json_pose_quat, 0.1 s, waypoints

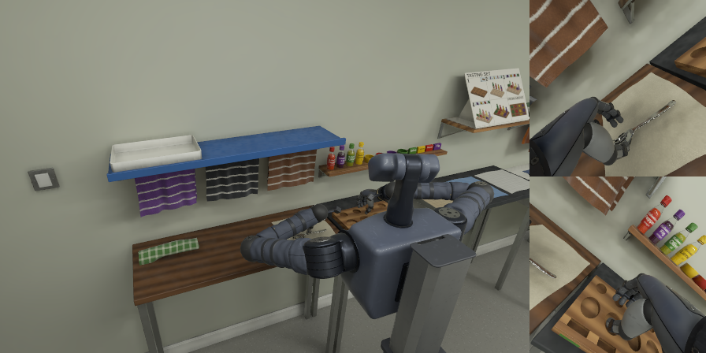R 524 -248 975, 21 2 -98, 97 9 21, 32, tips 15 23 125, 21 70 126, 4 70 125, -13 71 121, -28 73 109. L 543 42 917, 17 0 -98, -98 0 -17, 35, tips 15 -22 124, 24 -72 125, 6 -72 125, -10 -41 66, -22 -39 60. Base. Camera -568 616 1816, 84 -29 -45, -32 -95 -1
{"right": {"position": [0.524, -0.248, 0.975], "rotation": [0.071, 0.668, 0.736, 0.079], "gripper": 0.032, "thumb": [0.015, 0.023, 0.125], "index": [0.021, 0.070, 0.126], "middle": [0.004, 0.070, 0.125], "ring": [-0.013, 0.071, 0.121], "little": [-0.028, 0.073, 0.109]}, "left": {"position": [0.543, 0.042, 0.917], "rotation": [0.060, -0.706, 0.703, -0.064], "gripper": 0.035, "thumb": [0.015, -0.022, 0.124], "index": [0.024, -0.072, 0.125], "middle": [0.006, -0.072, 0.125], "ring": [-0.010, -0.041, 0.066], "little": [-0.022, -0.039, 0.060]}, "base": [0.000, 0.000, 0.000]}

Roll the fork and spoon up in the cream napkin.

{"right": {"position": [0.513, -0.205, 0.967], "rotation": [0.083, 0.651, 0.748, 0.097], "gripper": 0.040, "thumb": [0.015, 0.018, 0.125], "index": [0.021, 0.075, 0.126], "middle": [0.004, 0.075, 0.125], "ring": [-0.013, 0.076, 0.121], "little": [-0.028, 0.078, 0.109]}, "left": {"position": [0.533, 0.054, 0.917], "rotation": [0.064, -0.701, 0.707, -0.069], "gripper": 0.042, "thumb": [0.015, -0.018, 0.124], "index": [0.024, -0.076, 0.125], "middle": [0.006, -0.076, 0.125], "ring": [-0.010, -0.040, 0.065], "little": [-0.021, -0.039, 0.059]}, "base": [0.000, 0.000, 0.001]}
